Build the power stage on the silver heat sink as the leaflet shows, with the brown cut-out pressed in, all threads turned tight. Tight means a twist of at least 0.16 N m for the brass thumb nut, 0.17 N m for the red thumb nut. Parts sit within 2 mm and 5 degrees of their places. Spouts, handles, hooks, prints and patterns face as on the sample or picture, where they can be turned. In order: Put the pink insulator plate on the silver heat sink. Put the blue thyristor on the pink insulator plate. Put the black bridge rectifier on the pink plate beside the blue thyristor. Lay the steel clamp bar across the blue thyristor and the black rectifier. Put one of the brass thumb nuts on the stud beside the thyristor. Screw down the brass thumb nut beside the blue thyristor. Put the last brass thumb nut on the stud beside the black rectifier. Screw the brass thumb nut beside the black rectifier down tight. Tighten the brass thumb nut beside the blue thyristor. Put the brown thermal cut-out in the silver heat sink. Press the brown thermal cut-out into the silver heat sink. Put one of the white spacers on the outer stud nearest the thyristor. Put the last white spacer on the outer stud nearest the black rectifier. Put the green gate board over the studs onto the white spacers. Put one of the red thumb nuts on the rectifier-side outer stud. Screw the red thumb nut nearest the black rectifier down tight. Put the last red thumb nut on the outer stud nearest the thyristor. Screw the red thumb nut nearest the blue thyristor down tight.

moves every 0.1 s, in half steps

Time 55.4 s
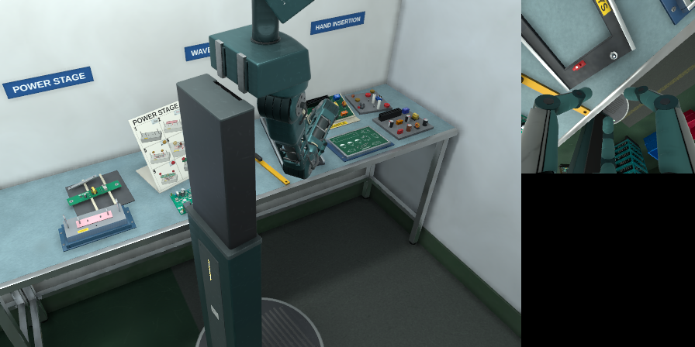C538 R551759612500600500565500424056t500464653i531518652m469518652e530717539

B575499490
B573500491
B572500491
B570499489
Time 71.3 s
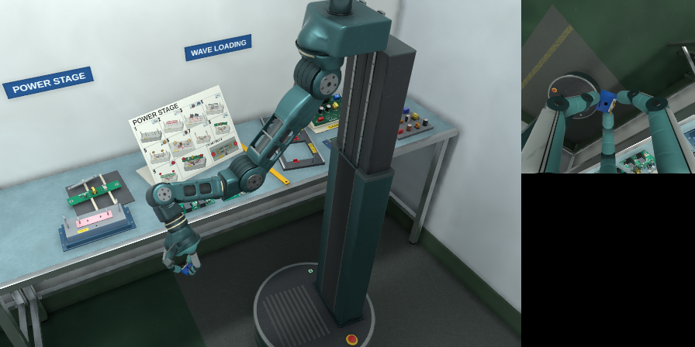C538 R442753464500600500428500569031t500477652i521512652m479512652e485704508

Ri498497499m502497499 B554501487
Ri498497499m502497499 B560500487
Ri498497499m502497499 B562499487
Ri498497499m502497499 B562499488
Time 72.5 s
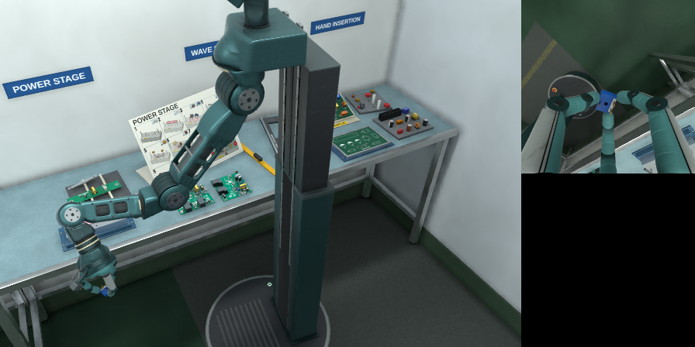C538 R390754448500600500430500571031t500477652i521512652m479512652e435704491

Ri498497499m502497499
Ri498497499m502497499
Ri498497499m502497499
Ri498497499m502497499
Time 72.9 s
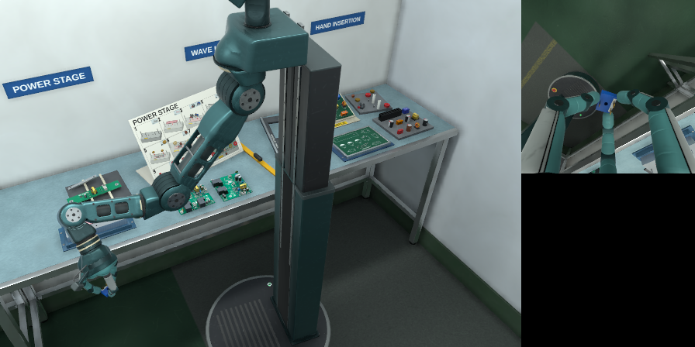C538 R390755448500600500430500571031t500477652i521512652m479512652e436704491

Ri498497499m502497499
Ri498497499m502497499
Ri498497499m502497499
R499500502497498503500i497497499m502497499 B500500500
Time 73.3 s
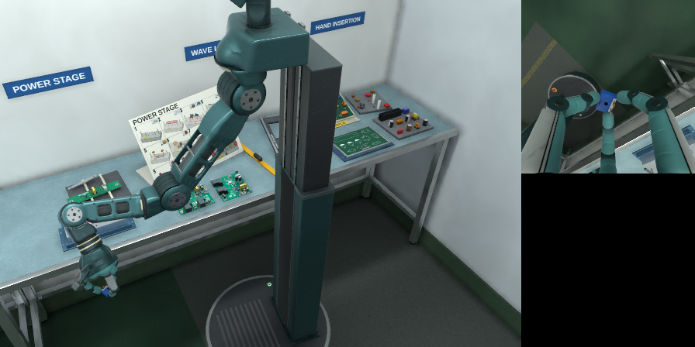C538 R391754448500600500430500571031t500477652i521512652m479512652e436704491

R498500506494496508500i497497499m502497499
R498500512489492517500i497497499m502497499
R498500514485490524500i497497499m502497499
R499500523484486531500i497497498m502497499
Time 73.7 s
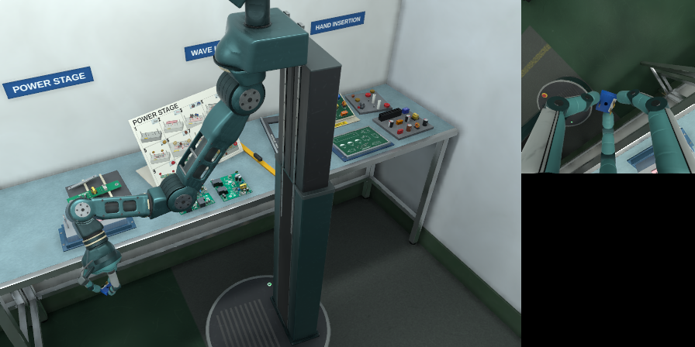C538 R390754449489599492426497567031t500477652i521512652m479512652e441709495

R495500530481478541500i497497498m502497499
R492500538483472548500i498497498m502497499
R488500545488468551500i498497499m502497499
R486500551498464551500i498497499m502497499
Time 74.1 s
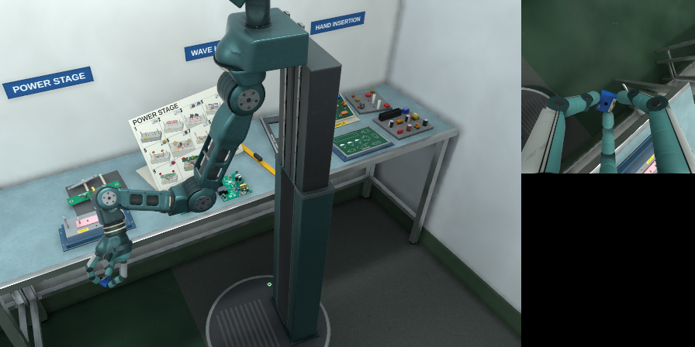C538 R387754457460589476418478553031t500477652i521512651m479512652e454718505

R482502558511462552500i498497499m502497499
R480502564524460549500i497497499m502497499
R477500567532460546500i497497499m502497499
R476500569540460539500i498497499m502497499
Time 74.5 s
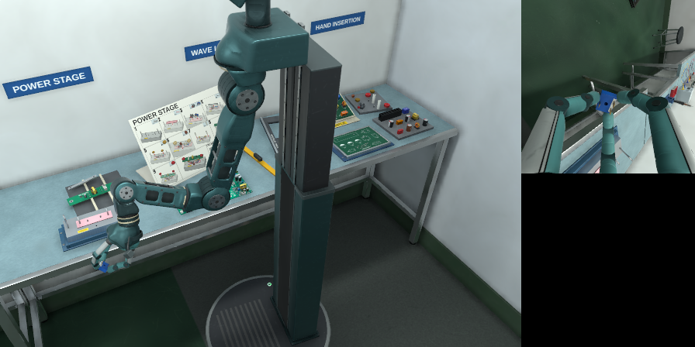C538 R382754470438574472421443523031t500477652i521512652m479512652e463722510

R475498573549460529500i498497499m502497499
R472496576556460521500i498497499m502497499
R471496575558462518500i498497499m502497499
R472498573558462515500i498497499m502497499
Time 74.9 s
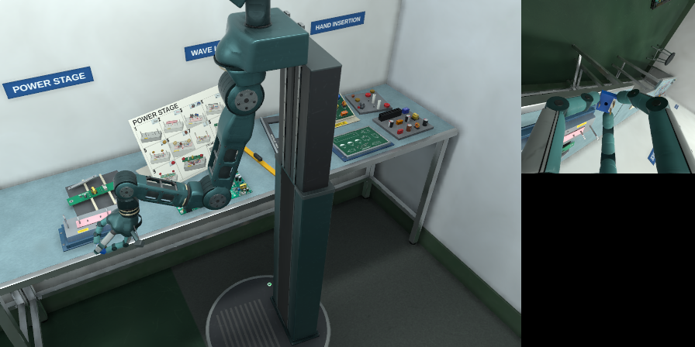C538 R376753487432571480434429475031t500477652i521512652m479512652e463722511

R472498573559460511500i498497499m502497499
R472496573557460501500i498497499m502497499
R473496569556460490500i498497499m502497499
R471496565552460482500i498497499m502497499
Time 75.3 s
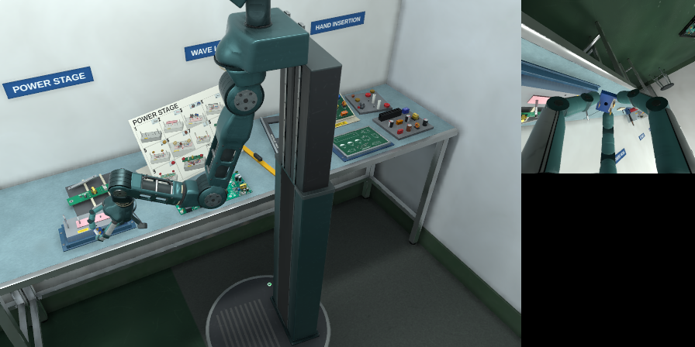C538 R371753503436576490449449431031t500477652i521512652m479512652e459721511

R471496562548460475500i498497499m502497499
R474496562542458470500i498497499m502497499
R476496559534458463500i498497499m502497499
R476498556527458460500i498497499m502497499
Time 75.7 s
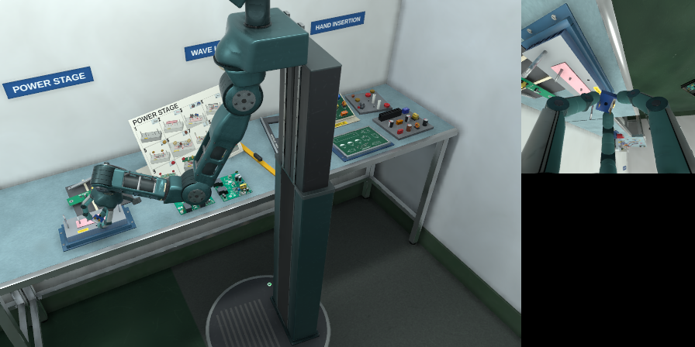C538 R365752517456590499468483407031t500477652i521512652m479512652e448716512

R476500556522454458500i498497499m502497499
R475506557518452460500i498497499m502497499
R474516559513450464500i498497499m502497499
R477528554506454468500i498497499m502497499
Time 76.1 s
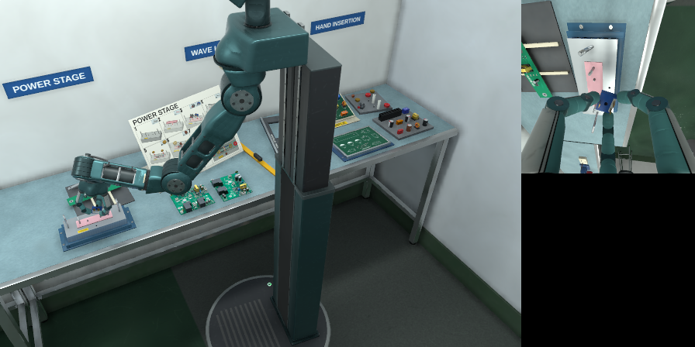C538 R360754529485599501501501400031t500477652i521512652m479512652e434708515

R484542544502462473500i498497499m502497499
R489546528500474482500i498497499m502497499
R495538512499486492500i498497499m502497499
R500524503500496497500i498497499m502497499
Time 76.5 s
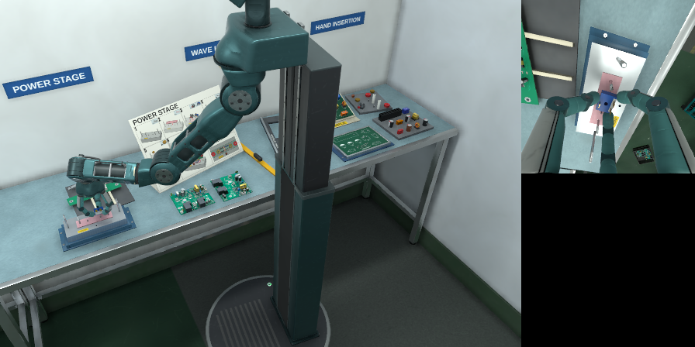C538 R358763536500600500522500402031t500477652i521512652m479512652e428703519

Ri498497499m502497499
Ri498497499m502497499
Ri498497499m502497499
Ri498497499m502497499
Ri498497499m502497499
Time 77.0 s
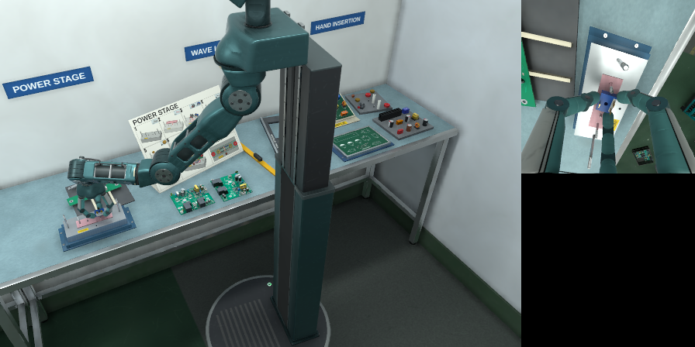C538 R358764536500600500522500402031t500477652i521512652m479512652e428703519

Ri498497499m502497499
Ri498497499m502497499
R500500500i498497499m502497499
Ri498497499m502497499
R498502499500496500500i498497499m502497499
R498504499502494501500i498497499m502497499
R500506497502492501500i498497499m502497499
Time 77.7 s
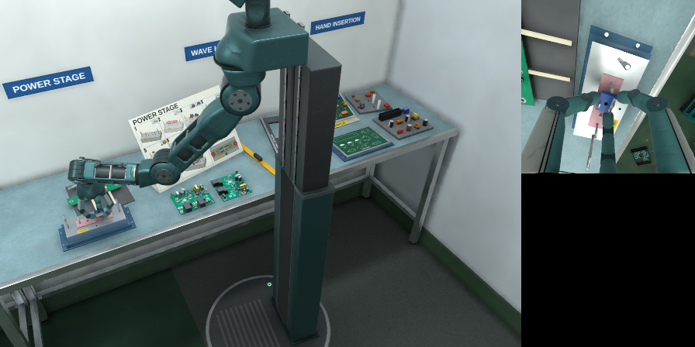C538 R358765536500600500524500403031t500477652i521512652m479512652e428703518

R500508497500492500500i498497499m502497499
R501508498i498497499m502497499
R500508500i498497499m502497499
R500510500i498497499m502497499
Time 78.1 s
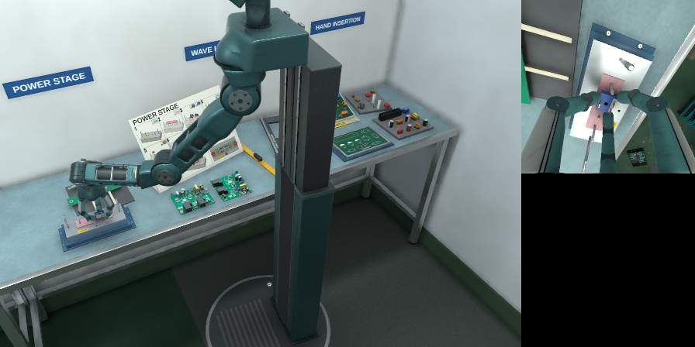C538 R358766536500600500527500404031t500477652i521512652m479512652e429704518

Ri498497499m502497499
R500504500i498497499m501497499
Ri498497499m502497499
Ri498497499m502497499
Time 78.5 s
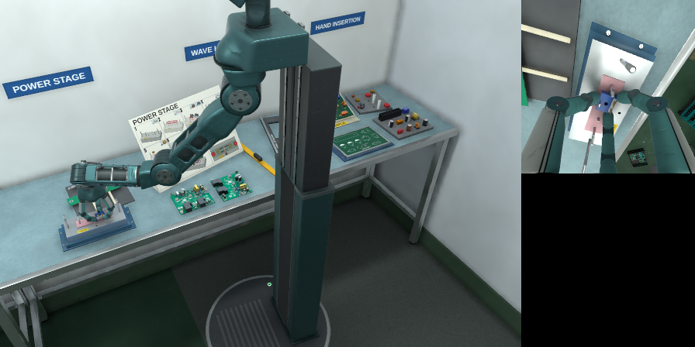C538 R358768536500600500527500404031t500477652i521512652m479512652e429704518

Ri498497499m502497499
Ri498497499m502497499
R500502500i498497499m502497499
R500504500i498497499m502497499
Ri498497499m502497499
Ri498497499m501497499
Ri498497499m501497499
Ri498497499m501497499
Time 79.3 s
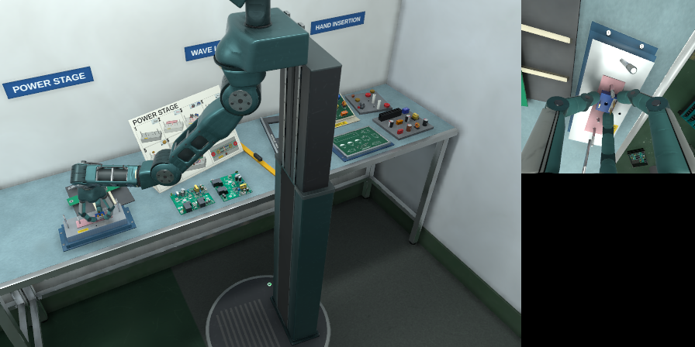C538 R358768536500600500527500404031t500477652i521512652m479512652e429704518

Rt500502500i499498500m501498500
Rt500501500i500499500m500499500
Rt500499500i501500500m499500500
Rt500498500i502501500m498501500
Rt500497500i502501500m498501500
Ri502501500m498501500
Ri502501500m497501500
Ri502501500
R500498500i502501500m498501500
R500488500i502501500
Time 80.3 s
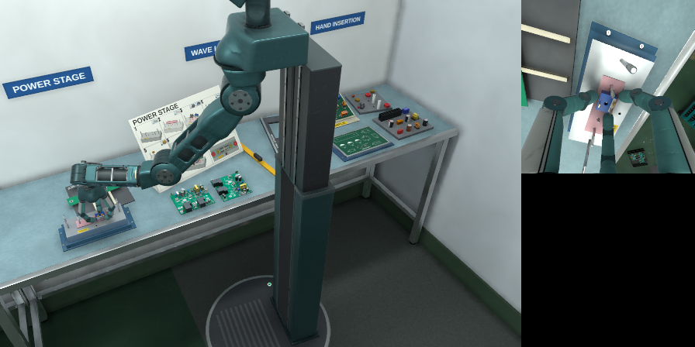C538 R358768536500600500527500404038t500473652i524514652m476514652e429704518

R500474500t500499499i501500500
R502460501t500498500
R506446508500502500500
R514430520500504500500i500500501m500500501
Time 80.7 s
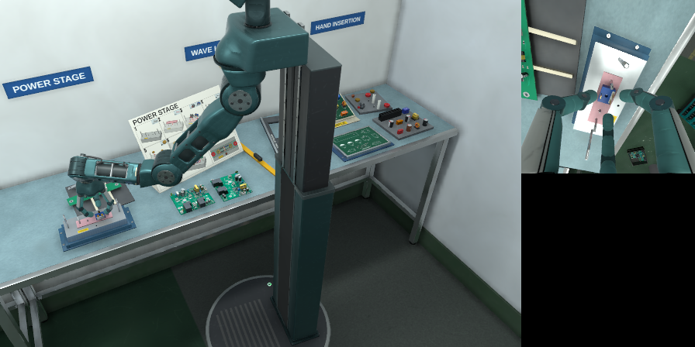C538 R359760536500600500527500404040t500472652i525514652m475514652e430704519

R529432537500510500500
R544452559500516500500
R552476568498518499500
R547500561498516499500
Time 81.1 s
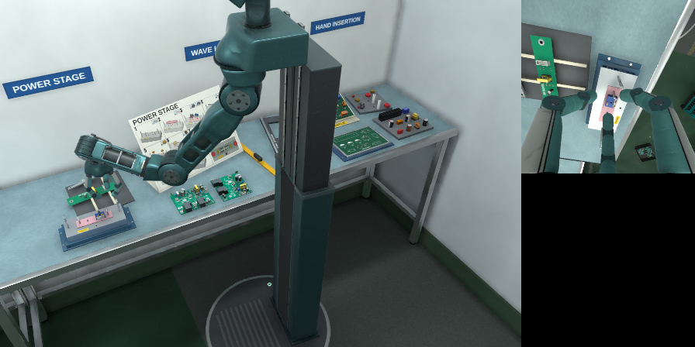C538 R367749547499600500517500401041t500472652i525514653m475514653e434708524

R533514544501512498500
R516520521
R505516507500502500500
R502510501
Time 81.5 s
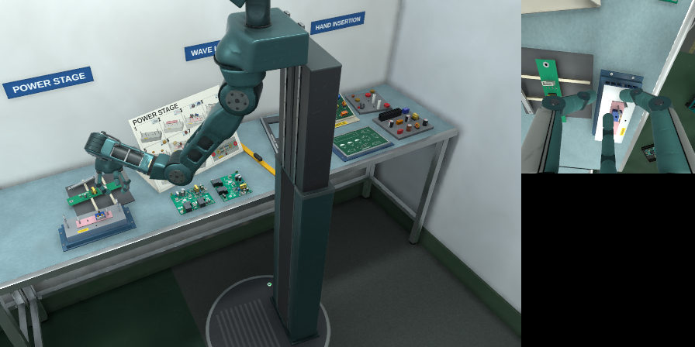C538 R372752553499600500512500401041t500472652i525514653m475514653e437710526

hold
R500500500
hold
B499500500
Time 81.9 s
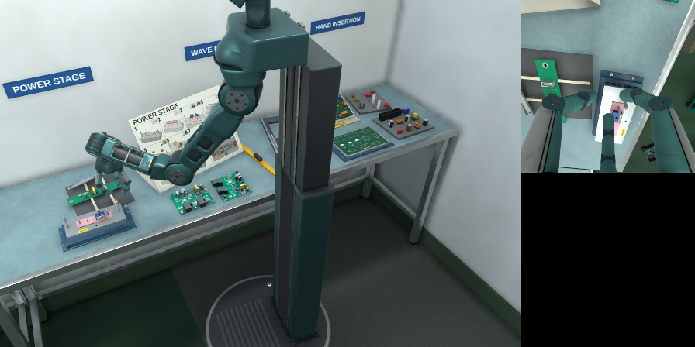C538 R372753554499600500511500401041t500472652i525514653m475514653e438710526

B495500500
B490500500
B484500500
B478500499
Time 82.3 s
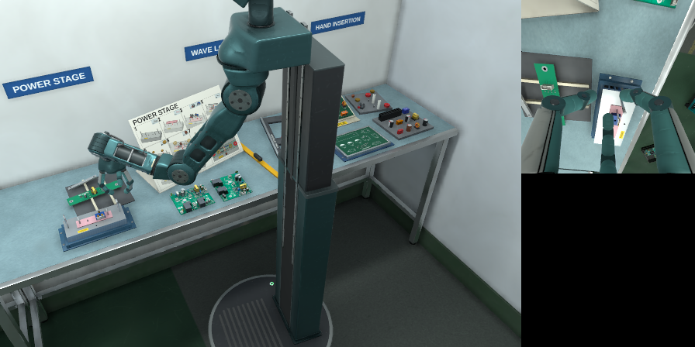C538 R374753554500600500512500401041t500472652i525514653m475514653e441710527

B472500499
B466500499
B461500500
B457500500
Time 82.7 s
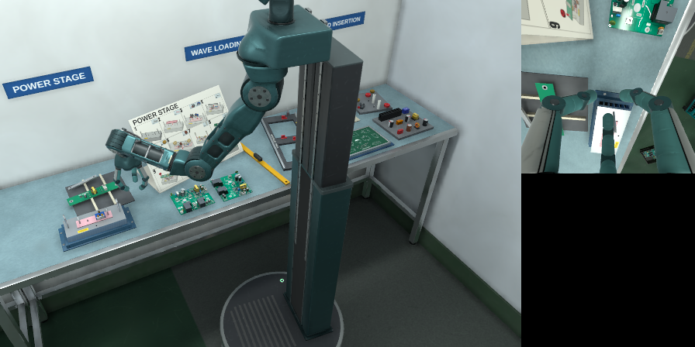C538 R388753559500600500512500401041t500472652i525514653m475514653e455710532

B453500500
B448500500
B443500500
B440500500
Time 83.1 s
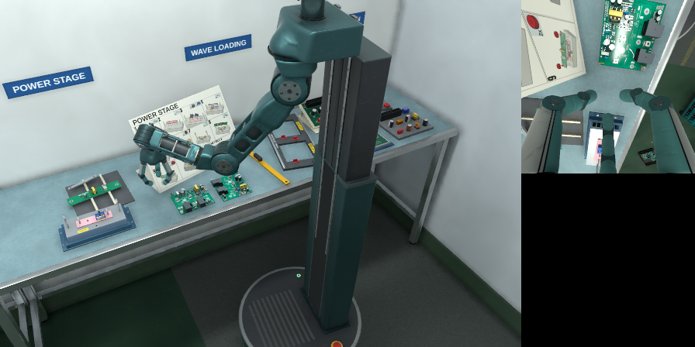C538 R406753566500600500512500401041t500472652i525514653m475514653e475710539

B437500500
B434500500
B431500500
B429500500
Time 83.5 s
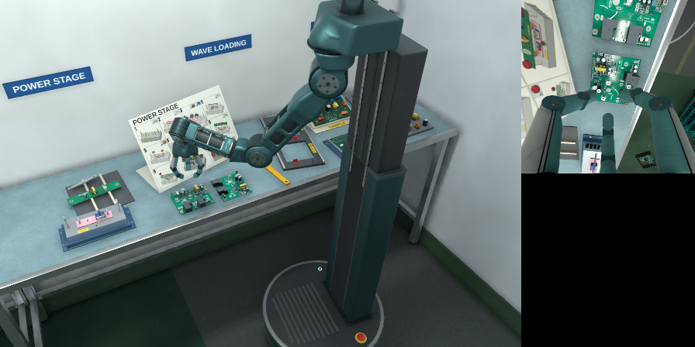C538 R436753576499600500512500401041t500472652i525514653m475514653e502710549

B427500500
B426500500
B426500500
B426500500
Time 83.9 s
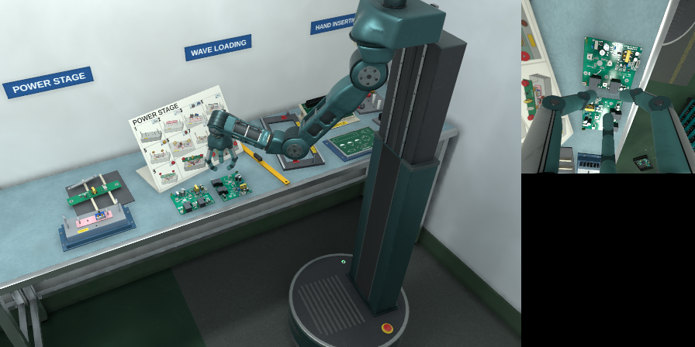C538 R466753587499600500512500401041t500472652i525514653m475514653e532710559

B426500500
B426500500
B427500500
B429500500
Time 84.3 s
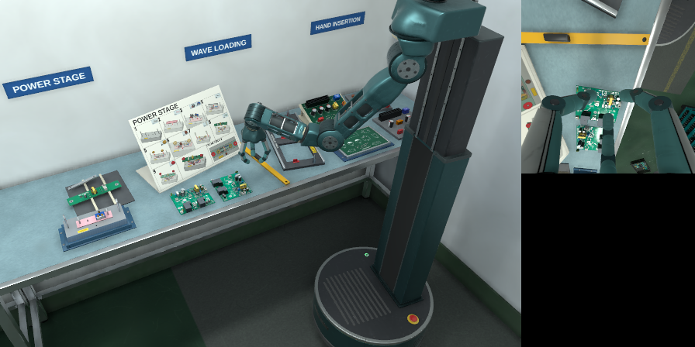C538 R496753597499600500512500401041t500472652i525514653m475514653e562710570

B431500500
B434500500
B437500500
B440500500
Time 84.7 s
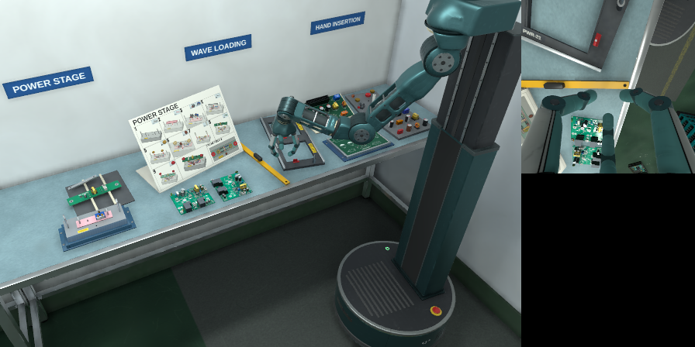C538 R524753607499600500512500401041t500472652i525514653m475514653e590710579

B443500500
B448500500
B453500500
B457500500
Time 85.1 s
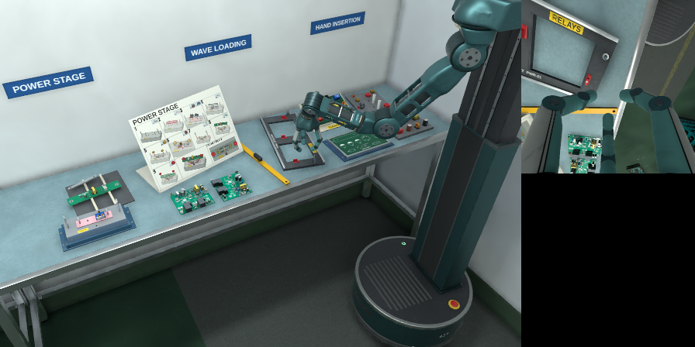C538 R543752614499600500512500401041t500472652i525514653m475514653e611710587

B461500500
B467500500
B473500500
B478500500
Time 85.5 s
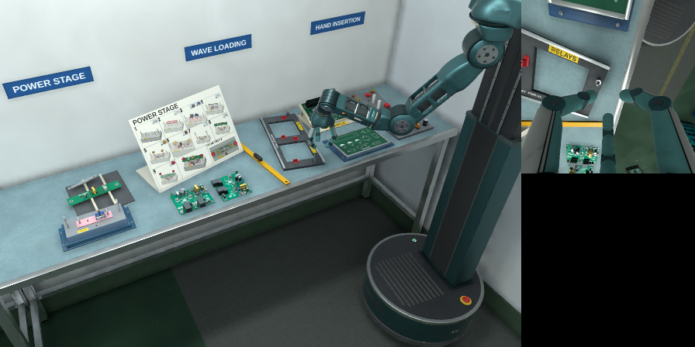C538 R560752620499600500512500401041t500472652i525514653m475514653e625710592

B483500500
B489500500
hold
B500500497
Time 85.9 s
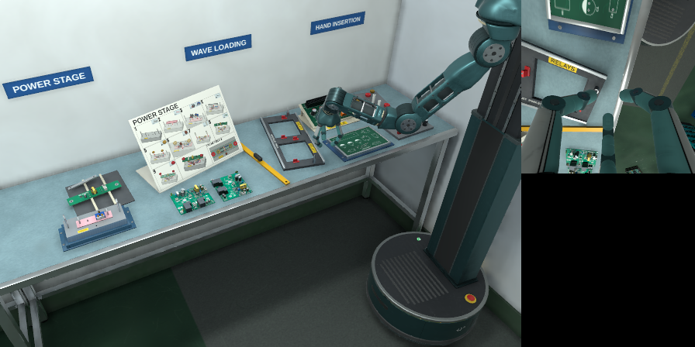C538 R565752621499600500512500401041t500472652i525514653m475514653e630710594

B504500489
B507500479
R499500502 B510500468
B513500459
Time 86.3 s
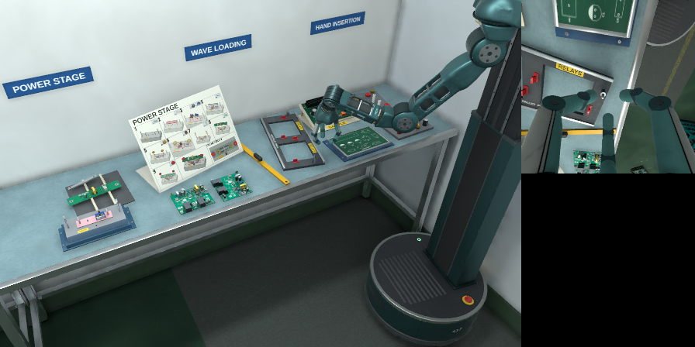C538 R563753628499600500506500400041t500472652i525514653m475514653e628710597

R500500503 B516499451
B518499443
R499502502 B520499437
B522499431
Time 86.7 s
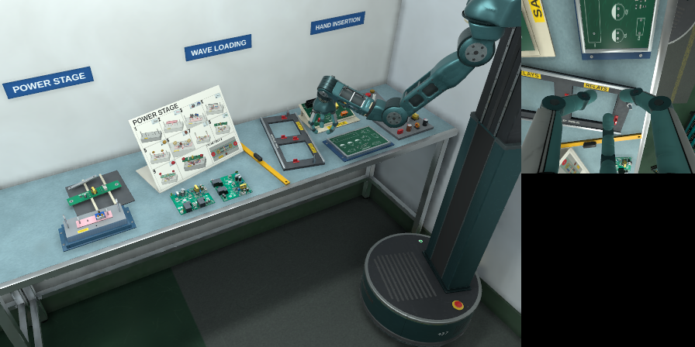C538 R564753648499600500489500401041t500472652i525514653m475514653e622710606

B523498426
B524498422
R502500501500502500500 B525498421
B526498420
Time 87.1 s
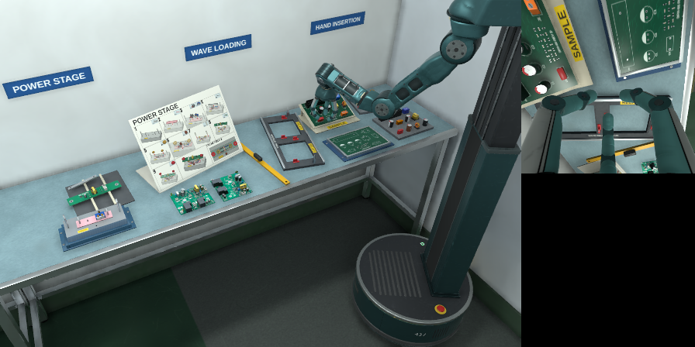C538 R570753675499600500466500406041t500472652i525514653m475514653e617710621

B526498419
B526498420
B525498423
B523498427
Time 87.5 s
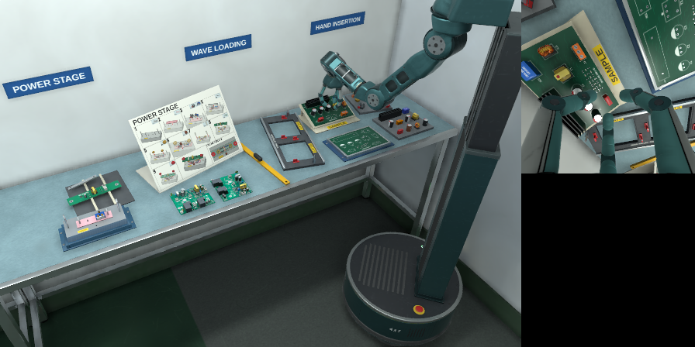C538 R583753701499600500444500417041t500472652i525514653m475514653e615710637

B521498432
B520498437
B518499444
B516499453
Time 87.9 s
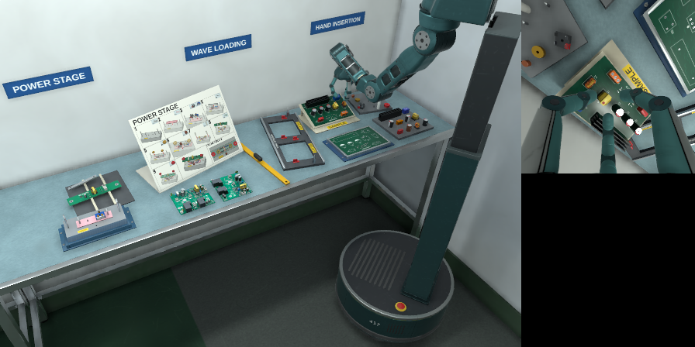C538 R596753717499600500431500428041t500472652i525514653m475514653e617710650

R498500499 B513499460
R498498499 B510499468
R498498499 B506499478
R500498497500498500500 B503499488
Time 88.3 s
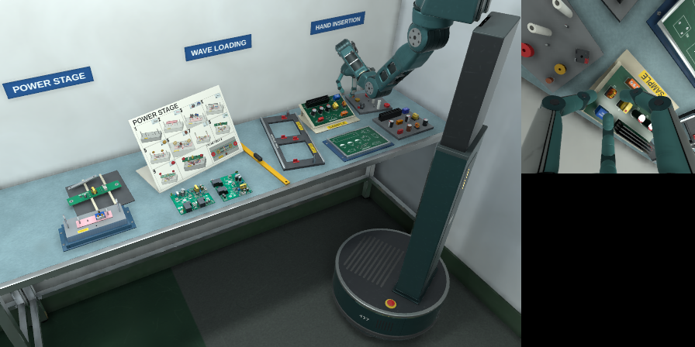C538 R605753727499600500423500436041t500472652i525514653m475514653e619710656

hold
hold
hold
R499500502
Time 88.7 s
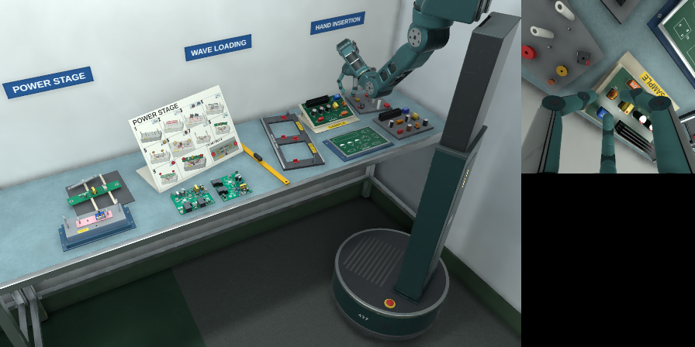C538 R606753727499600500423500436041t500472652i525514653m475514653e619710657

hold
hold
hold
R503490500 B500500500
